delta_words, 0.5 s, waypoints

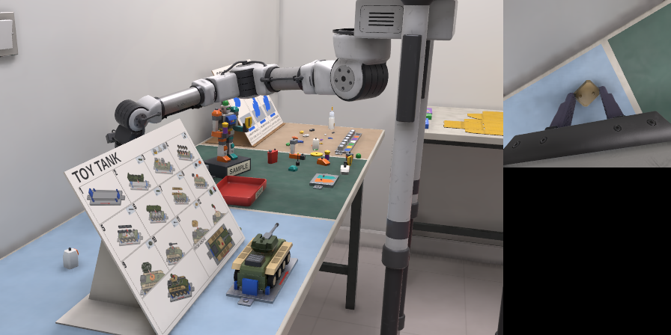R -325 500 1419, -17 98 12, 56 0 83, 45. Base. Camera 520, 0 28 96, 100 -1 0

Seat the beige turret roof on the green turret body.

R right 0 close 21
